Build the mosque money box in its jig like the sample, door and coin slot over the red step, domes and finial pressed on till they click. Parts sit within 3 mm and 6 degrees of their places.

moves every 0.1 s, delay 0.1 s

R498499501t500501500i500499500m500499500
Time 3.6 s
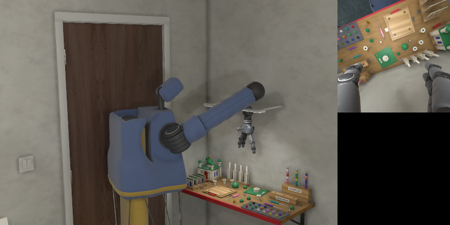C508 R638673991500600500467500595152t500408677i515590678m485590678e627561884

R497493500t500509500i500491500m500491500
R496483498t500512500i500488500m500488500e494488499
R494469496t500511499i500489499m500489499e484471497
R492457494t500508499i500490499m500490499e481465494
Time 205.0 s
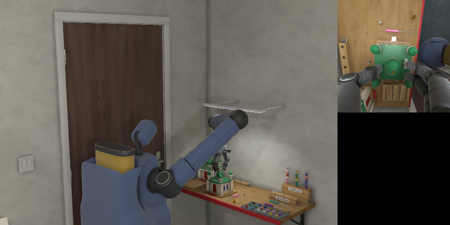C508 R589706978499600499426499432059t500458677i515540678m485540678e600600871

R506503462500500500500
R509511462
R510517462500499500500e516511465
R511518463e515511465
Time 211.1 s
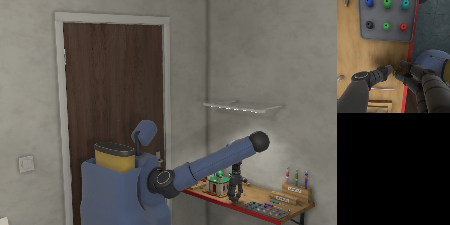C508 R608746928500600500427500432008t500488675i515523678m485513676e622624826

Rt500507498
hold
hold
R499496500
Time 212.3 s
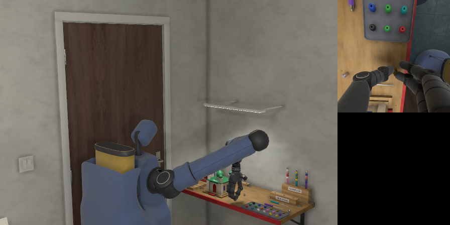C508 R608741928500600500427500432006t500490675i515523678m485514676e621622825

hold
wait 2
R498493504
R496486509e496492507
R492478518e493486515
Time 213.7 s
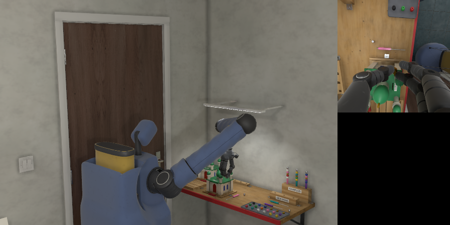C508 R598710959500600500427499432006t500490675i515523678m485514676e608603850

R486472534
R485482533501500499500
R484491533
R487499525e492499524
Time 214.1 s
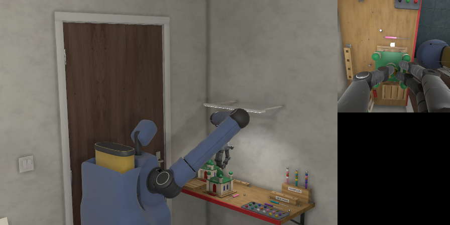C508 R591700974500600500427500431006t500490675i515523678m485514676e601598863

R492503515
R497502506
hold
hold
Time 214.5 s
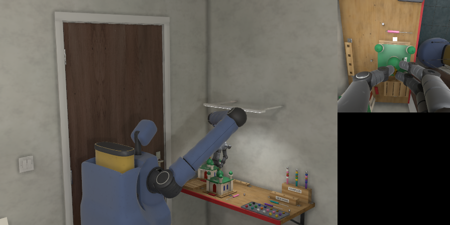C508 R589701980500600500427500432006t500490675i515523678m485514676e598597871

hold
R498499500501500499500
R498500500
R498501500501500499500
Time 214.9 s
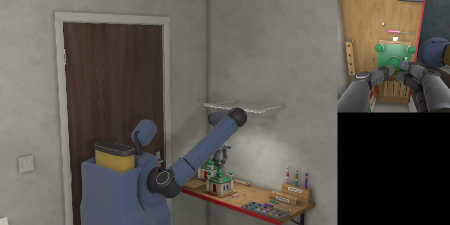C508 R589701980501600501427501431006t500490675i515523678m485514676e598597870

R499501500
R499501500
R498501500
R498501500
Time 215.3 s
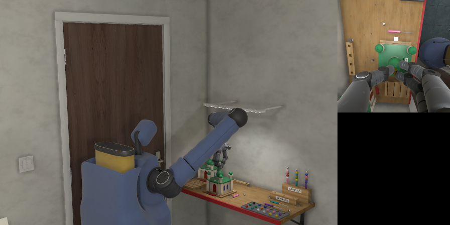C508 R589702980501600502427502432006t500490675i515523678m485514676e599598870

R498502500
R499502500
R499502500
hold
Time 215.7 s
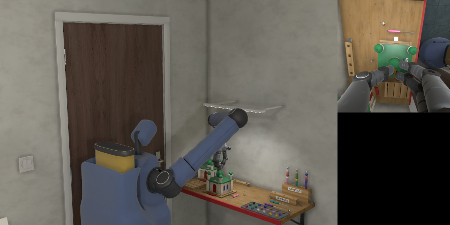C508 R589703980501600502427502432006t500490675i515523678m485514676e600599870

hold
hold
R498500500
R498503500
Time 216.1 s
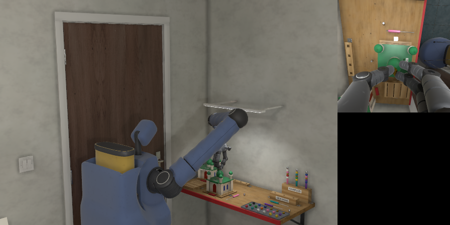C508 R589704980501600502427502432006t500490675i515523678m485514676e600599870

R498506500
R499509500
R499511500
R499513500
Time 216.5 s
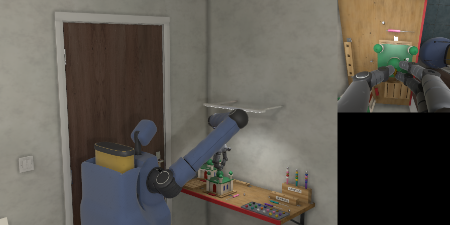C508 R589705980501600502427502432005t500490675i515523678m485514675e600600870

hold
hold
R498505500
R498499500
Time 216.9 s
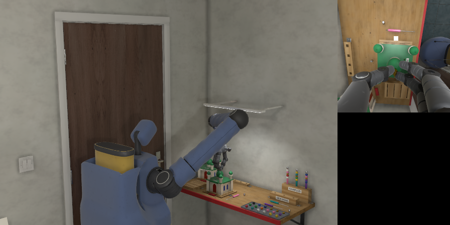C508 R589705980501600502427502432005t500491674i515523678m485514674e601600870

R498496500
R498494499500500499500
hold
R498495499
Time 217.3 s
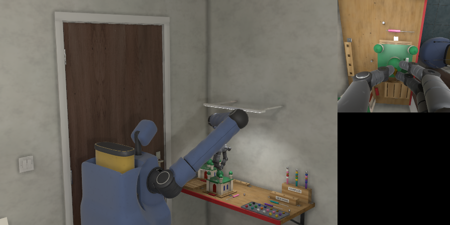C508 R589704980501600502427502432006t500490675i515523678m485515676e600600870

hold
hold
hold
R499501500t500504498m500494498
R499503500t500501499m500498499
